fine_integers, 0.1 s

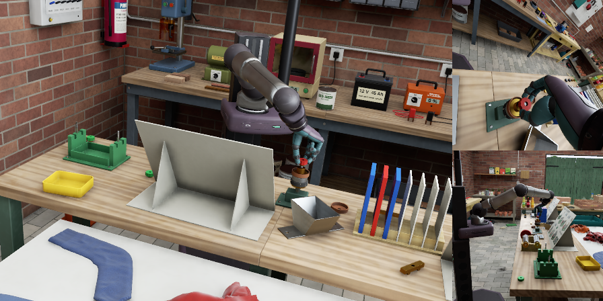R 620 51 158, 0 1 -100, -40 92 0, 23, tips 15 27 124, 25 64 125, 6 65 125, -10 42 56, -22 42 51. Base. Camera 1991 -454 733, -91 17 -37, 15 98 9
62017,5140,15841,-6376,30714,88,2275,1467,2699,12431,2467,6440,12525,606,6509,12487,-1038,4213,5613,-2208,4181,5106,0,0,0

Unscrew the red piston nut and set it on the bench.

61929,5113,16044,-6816,30668,28,779,1693,4356,11962,2294,5565,12267,595,5817,12233,-1012,4197,5640,-2169,4182,5090,18,1,4
